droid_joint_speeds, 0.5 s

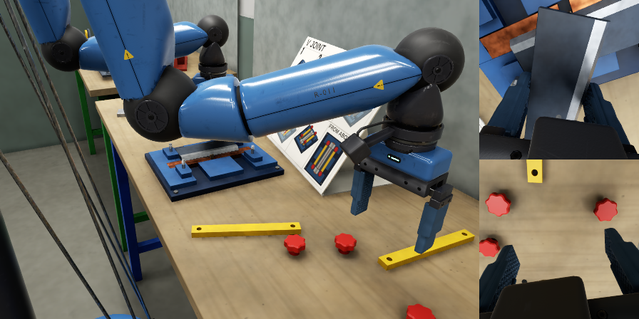R joints 42 7 101 0 -108 -42, 374 -482 981, 0 0 -100, 0 -100 0, 94. L joints -23 4 97 0 -101 -109, 433 65 939, 0 1 -100, -74 67 0, 58. Torso joints 832. Base. Camera -58 -713 1303, 53 72 -45, 81 -59 1

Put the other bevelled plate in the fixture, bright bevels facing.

[0.00, 0.00, 0.00, 0.00, 0.00, 0.00, 0.00, -0.64, 0.15, -0.22, 0.00, 0.07, -0.92, 0.49, 0.000, 0.000, 0.000, 0.000]
